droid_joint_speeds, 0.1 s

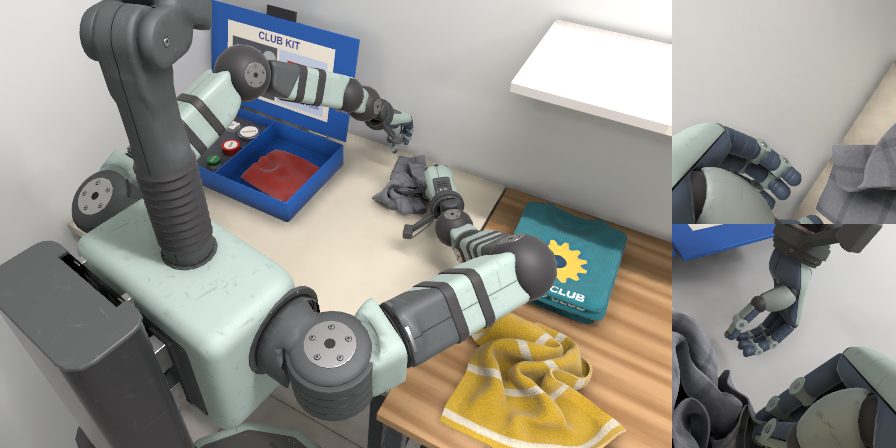R joints 95 24 44 83 -32 18 -86, 652 -6 54, 59 41 -70, 46 54 70, 0, tips 13 33 105, 19 41 105, 5 40 106, -10 38 102. L joints 117 1 22 66 19 -5 -11, 709 117 69, 13 0 -99, -99 5 -13, 24, tips 13 -21 104, 18 -58 105, 3 -57 105, -11 -58 102. Torso joints 638. Base. Camera -192 -446 853, 54 46 -70, 64 -77 -1

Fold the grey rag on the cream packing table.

[0.01, 0.02, -0.01, 0.01, -0.01, -0.02, 0.00, 1.00, 0.000, 0.000, 0.000, 0.000, 0.000, 0.000, 0.000, 0.000, 0.000, 0.000, 0.000, 0.000, -0.30, -0.19, -0.01, -0.28, 0.25, 0.30, 0.28, 0.79, 0.000, 0.000, 0.000, 0.000, 0.000, 0.000, 0.000, 0.024, 0.001, 0.000, 0.015, 0.000, 0.000, 0.000, 0.000, 0.00]
